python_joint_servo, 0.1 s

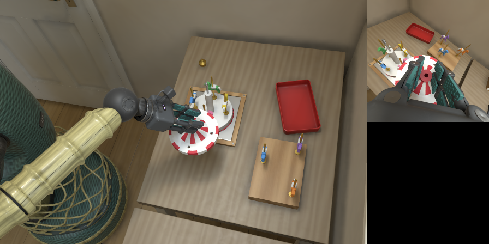R joints 153 47 41 116 90 50 59, 765 -237 248, 69 7 -72, 9 -100 -1, 27. Torso joints 472. Camera 816 -785 1177, -7 51 -86, 98 -11 -15
arm.servo_j([2.677, 0.816, 0.720, 2.024, 1.563, 0.870, 1.038])
arm.gripper.move(0.027)
torso.move(0.472)

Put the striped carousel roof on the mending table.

arm.servo_j([2.653, 0.854, 0.670, 2.081, 1.458, 0.834, 1.100])
arm.gripper.move(0.001)
